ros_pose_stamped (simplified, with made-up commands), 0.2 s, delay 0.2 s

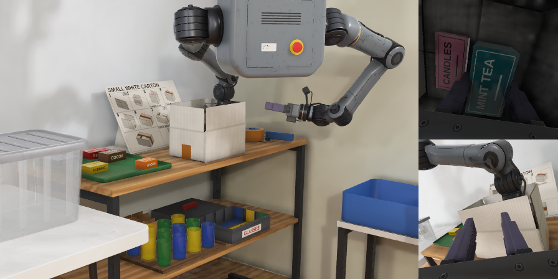R 374 -186 212, 51 85 14, 85 -49 -16, 40. L 536 -58 45, 1 0 -100, 52 -86 0, 54. Base. Camera -1909 893 551, 92 -34 -19, -34 -94 1
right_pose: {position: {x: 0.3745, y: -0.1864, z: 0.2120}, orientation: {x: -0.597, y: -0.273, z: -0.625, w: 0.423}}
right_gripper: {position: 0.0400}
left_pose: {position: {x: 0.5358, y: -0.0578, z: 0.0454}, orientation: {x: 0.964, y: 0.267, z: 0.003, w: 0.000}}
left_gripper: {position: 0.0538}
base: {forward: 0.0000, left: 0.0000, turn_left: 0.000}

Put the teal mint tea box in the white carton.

right_pose: {position: {x: 0.3747, y: -0.1867, z: 0.2120}, orientation: {x: -0.596, y: -0.273, z: -0.625, w: 0.423}}
left_pose: {position: {x: 0.5362, y: -0.0575, z: 0.0478}, orientation: {x: 0.964, y: 0.268, z: 0.004, w: 0.001}}
left_gripper: {position: 0.0688}
